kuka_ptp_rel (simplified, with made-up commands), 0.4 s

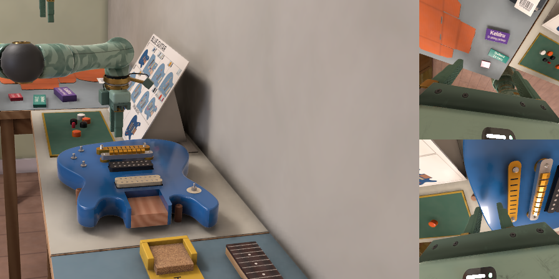R joints 120 67 -110 100 -116 103 3, 501 -395 97, 1 1 -100, -7 -100 -1, 34. L joints 146 53 -112 94 162 -129 85, 489 319 293, 0 0 -100, 0 -100 0, 110. Torso joints 237. Base. Camera -8 -1820 627, 46 82 -34, 88 -47 7

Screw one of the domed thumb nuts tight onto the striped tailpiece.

R: PTP_REL {A1 -4.11, A2 -12.47, A3 3.37, A4 5.73, A5 1.06, A6 -3.09, A7 8.48}
L: PTP_REL {A1 0.06, A2 0.01, A3 -0.01, A4 0.05, A5 0.03, A6 -0.01, A7 0.05}
